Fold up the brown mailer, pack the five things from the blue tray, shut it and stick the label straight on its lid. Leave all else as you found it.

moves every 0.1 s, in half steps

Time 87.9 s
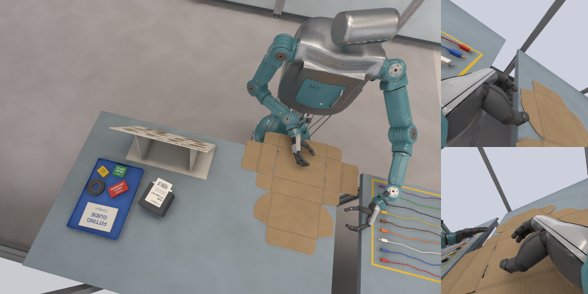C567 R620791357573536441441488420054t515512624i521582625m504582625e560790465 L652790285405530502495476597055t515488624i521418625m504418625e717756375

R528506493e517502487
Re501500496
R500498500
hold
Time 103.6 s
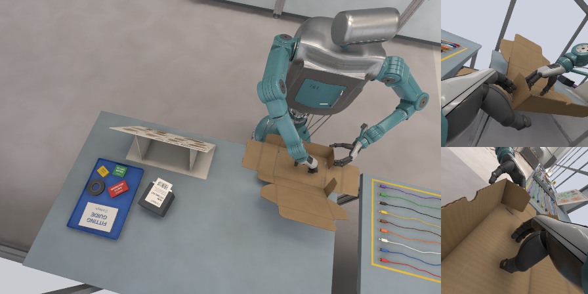C567 R610796348497600500594503466055t515512625i521582625m504582625e553699393 L646790364408538511514506599071t515497624i521410625m504410625e751762424

L430506535504520501500
L452514545508514500500
L488506518504506499500
L520492480496496499500
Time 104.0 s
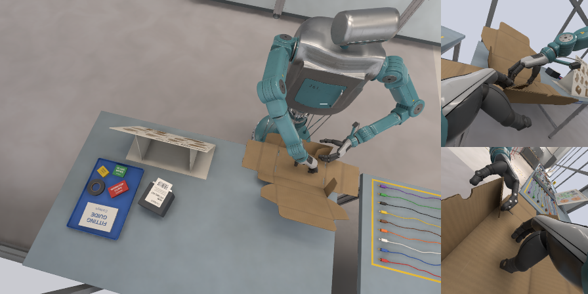C567 R610796348497600500594503466055t515512625i521582625m504582625e553699393 L636791371410537521524503597072t515497624i521409625m504410625e747765419

L545488458494488501500i500501500
Ri502502501 L561490461496486501500
L564498478498484500500
L555504493498482500500
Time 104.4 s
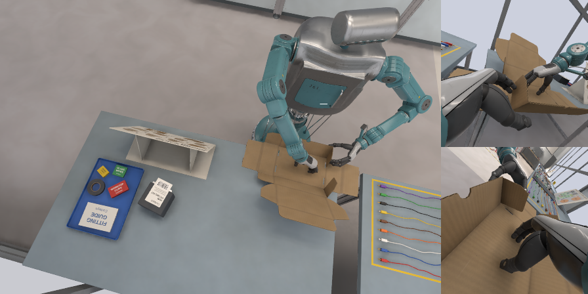C567 R610796348497600500594503466055t515512625i521582625m504581625e553699393 L647789364408538511515507599072t515497624i521410625m504410626e753759423

L533506501
L512504500500496500500
hold
Ri501501500
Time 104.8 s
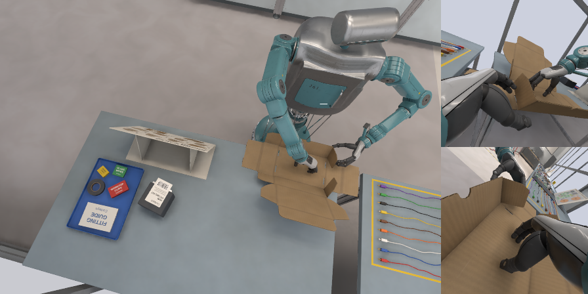C567 R610796348497600500594503466054t515512625i521583626m504580625e552699393 L652789364408538507510507599072t515497624i521410625m504410626e753759428

Rm500501500 Lt500498500i500501500
L520506504493492507500t500494500i500506500m500505500
L551518512481478514500
Rm500502501 L576528520471470523500t500494500i500505500m500505500
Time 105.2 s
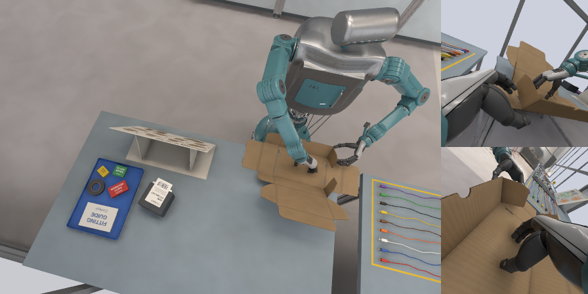C567 R610796348497600500594503466054t515512625i521583625m504580625e553699393 L656791364406533498503514599063t515492624i521415625m504413626e753760435

Ri501500501 L585532523466466526500t500499500i500501500m500501500
L580550520469470522500t500493500i500505500m500502499
Rm500503501 L566578518478476516500t500498500i500502500m500503500
L538582493488486510500t500494500i500504500
